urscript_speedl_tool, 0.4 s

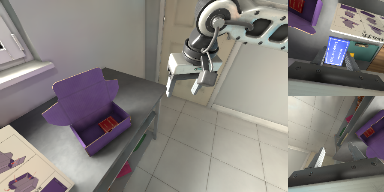R 116 233 301, -3 98 21, -99 0 -15, 70. L -451 235 221, -1 100 0, -49 -1 -87, 54. Base. Head -9 40. Camera 560, 0 64 77, 100 0 0

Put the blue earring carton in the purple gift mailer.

speedl(in_tool([0.000, 0.000, 0.000, 0.00, 0.00, 0.00]), a=5) # right
rq_move(92) # right
speedl(in_tool([0.134, -0.218, 0.086, 0.01, -0.01, 0.20]), a=5) # left
rq_move(138) # left
set_base([0.000, 0.000, 0.000])
set_head([0.00, 0.00])
